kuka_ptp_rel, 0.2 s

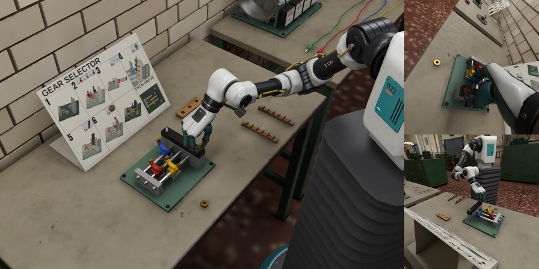R joints -5 37 119 38 -71 2, 419 -330 962, 0 0 -100, 96 27 0, 17, tips 15 25 124, 23 57 125, 8 58 125, -10 40 63, -21 39 57. Torso joints 458. Base. Camera 741 514 1954, -26 -65 -72, -93 36 1

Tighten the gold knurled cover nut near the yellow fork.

PTP_REL {A1 -0.12, A2 -0.18, A3 0.19, A4 -0.78, A5 -0.10, A6 1.07}
GRIP(0.0)
SET_thumb({thumb_x -0.3, thumb_y 1.2, thumb_z 0.6})
SET_index({index_x 0.5, index_y -1.2, index_z 0.0})
SET_middle({middle_x -0.9, middle_y -1.8, middle_z -0.4})
SET_ring({ring_x 0.0, ring_y 0.0, ring_z -2.5})
SET_little({little_x 0.0, little_y 1.0, little_z -1.3})
